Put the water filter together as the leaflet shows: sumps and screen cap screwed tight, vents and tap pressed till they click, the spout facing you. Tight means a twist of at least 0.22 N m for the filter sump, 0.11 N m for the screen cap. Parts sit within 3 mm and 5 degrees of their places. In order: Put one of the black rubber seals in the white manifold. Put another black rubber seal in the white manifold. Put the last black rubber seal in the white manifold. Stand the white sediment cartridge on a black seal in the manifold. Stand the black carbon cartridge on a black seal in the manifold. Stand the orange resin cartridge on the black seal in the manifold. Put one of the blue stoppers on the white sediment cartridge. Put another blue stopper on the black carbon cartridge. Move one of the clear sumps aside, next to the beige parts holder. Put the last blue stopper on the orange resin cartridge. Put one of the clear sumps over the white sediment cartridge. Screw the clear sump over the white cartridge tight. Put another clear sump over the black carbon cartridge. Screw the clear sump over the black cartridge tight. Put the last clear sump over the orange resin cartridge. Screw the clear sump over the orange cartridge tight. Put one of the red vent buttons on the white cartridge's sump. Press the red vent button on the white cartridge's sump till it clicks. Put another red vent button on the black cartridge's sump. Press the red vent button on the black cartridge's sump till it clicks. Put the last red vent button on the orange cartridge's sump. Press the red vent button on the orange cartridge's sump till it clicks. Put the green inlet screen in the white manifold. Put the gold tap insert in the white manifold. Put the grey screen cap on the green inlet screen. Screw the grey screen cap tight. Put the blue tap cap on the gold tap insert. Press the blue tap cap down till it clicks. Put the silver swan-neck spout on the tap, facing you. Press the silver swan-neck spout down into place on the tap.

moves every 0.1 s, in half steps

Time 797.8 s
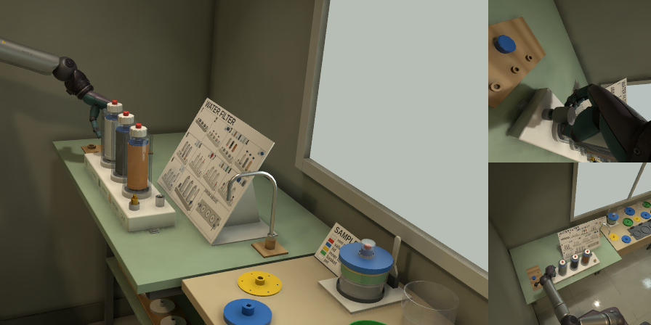C521 R406657709519586454593499538031t515524624i524570625m506570625r490542556l478542551e300582676

R499510497
R499510497
R499512497
R499512497
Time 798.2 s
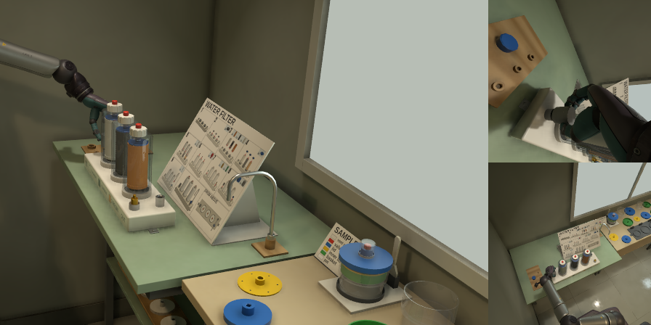C521 R406660709519586454593499538031t515524624i524570625m506570625r490542556l478542551e300583677

R499512497
R499510497
R499510497
R499510497
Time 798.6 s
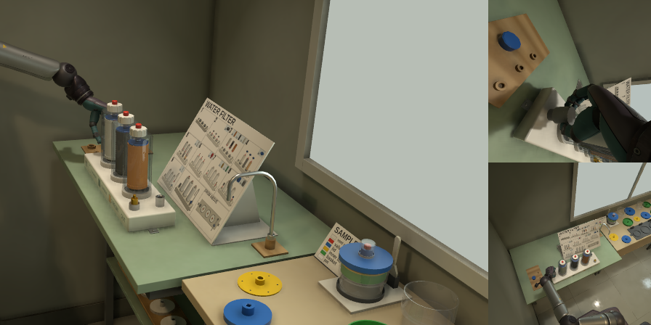C521 R406662709519586453593499538031t515524624i524570625m506570625r490542556l478542551e300584678

R499512497
R499512497
R499510497502500501500
hold
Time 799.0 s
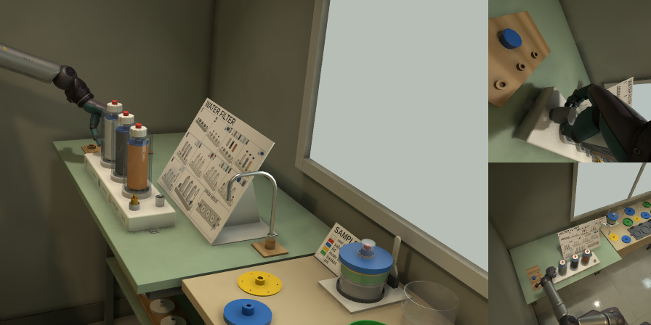C521 R406664708519586453593499537031t515524624i524570625m506569625r490542556l478542551e300585678

hold
hold
R502500501499538502500
R505500503499578502500
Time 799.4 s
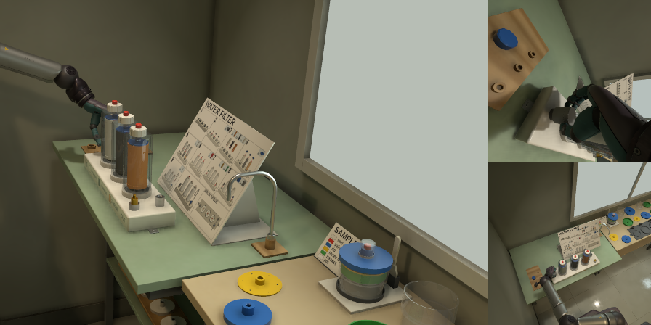C521 R406664708517587453594499533031t515524624i524570625m506569625r490542556l478542551e301586679

R510500503499606502500
R509498500500608500500t501512498i499493499m500495499r500501500
R505498498500576500500t501505500i500498500m500499500
R503498499499532502500t501500500i500502500m500501500r500499500
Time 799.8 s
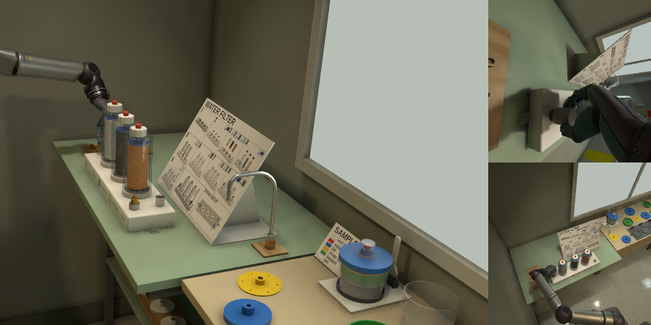C521 R407664708488587452597499475032t513522624i524569625m506569625r490543556l478542551e316600685

R496498500502466510500t501498500i500504500m500504500r500499500
R494498499506414519500t501496499i500506500m500506500
R490496497505380525500t502488499i500512500m500513500r500500503l500499501e435380451
R489498495502366526500t501489500r500499504l500498505e473362430
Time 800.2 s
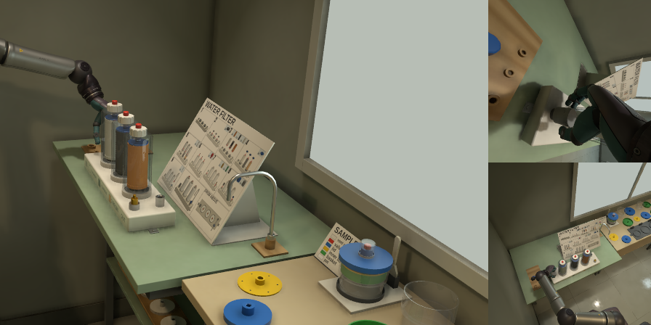C521 R407664709501587451597511521050t515514624i524579625m506579625r490541558l478541552e310589681

R489500495496362525500t501493500i500507500r500499507l500499504
R489500495491360522500
R489498495486360520500r500500504l500500502
R488496496483368516500t500509500i500494500m500494500r500500503l501499504
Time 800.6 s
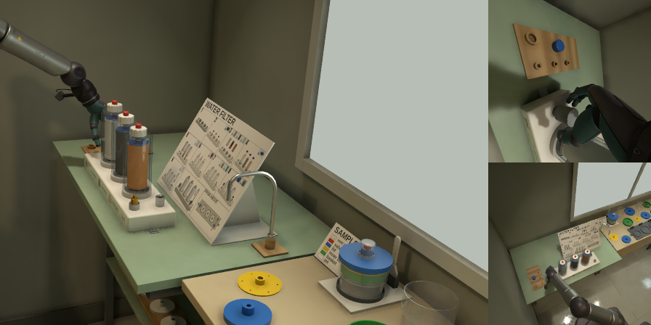C521 R406665708528586456548527584058t515510624i524583625m506583625r490541564l478540556e319566665

R494492499488408510500t500513500i500488500m500488500
R498490499495460504500t500512500i500488500m500488500
R504494502501532503500t500510500i500490500m500489500
R507498504502590501500t500502500i500499500m500501500
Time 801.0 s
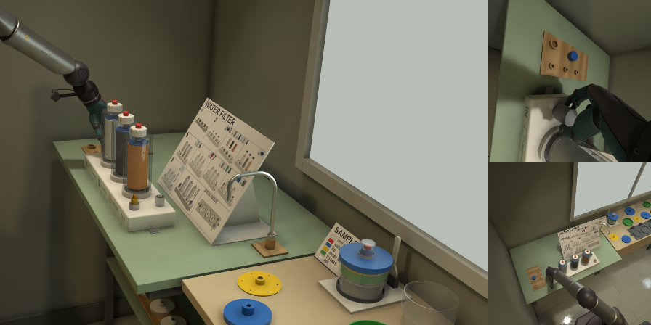C521 R406664708531585458533531589035t515521624i524573626m506570625r490540566l479539559e329559656

R509498505500626500500t501508498i499496499m500500499r500500497l500500498
R513498502499640497500t502515496i498493498m500498498
R514496498499644497500r500500497l501500497
R513496497499638497500t501511498i499495499m500498499e524614573
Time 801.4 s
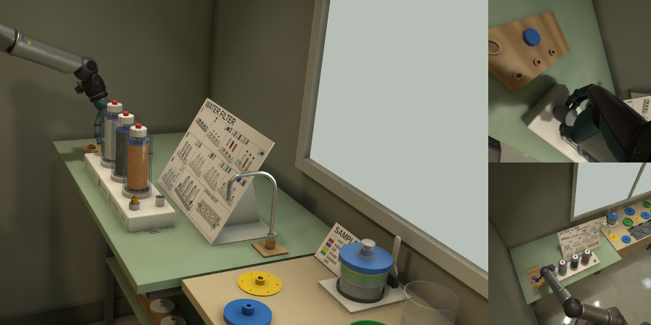C521 R407664709490585449588531536034t515522624i523573625m506570624r490540563l479539557e320576673

R511496497498598499500t500503500i500498500m500500501r500500501l500500501
R504496497498542499500t499498500i500501500m500502500
R498496499500468500500t500497500i500504500m500504500
R491496500500408500500t500495500i500506500m500506500
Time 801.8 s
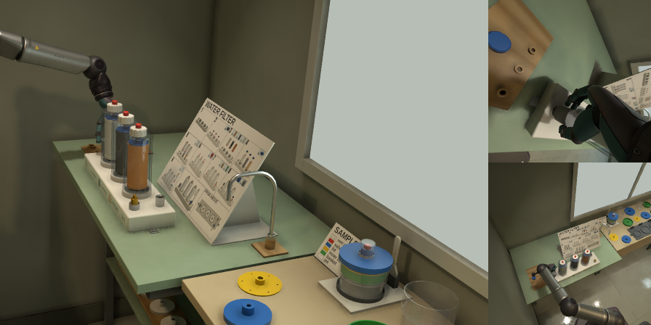C521 R407664709482585451593531521041t515519624i524575625m506573624r490540564l479539558e323584678

R486498497500372500500t500490500i500509500m500510501r500500501l500500501
R485498494500360500500t500491500
R486500493500358500500t500495500m500506501r500500501
R487500491501366498500t500508500i500495500m500495500r500500501l500500501
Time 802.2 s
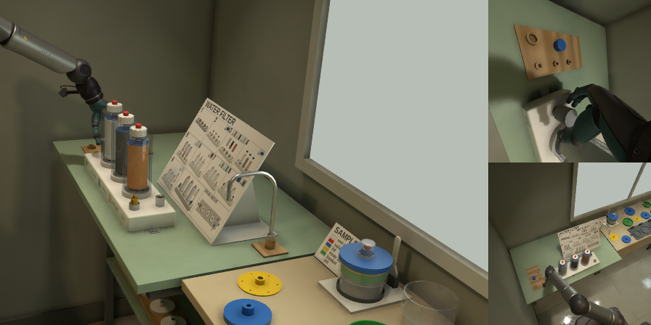C521 R406664708523585453548532582057t515510624i524583625m506582625r490540565l478539559e322567665

R490496493504404497500t500514500i500488500m500488500
R495494497504456497500t500513500i500488500m500488500
R502496501502526501500t500503500i500495500m500496500
R507500504499586502500t500504499m500500499l501500499
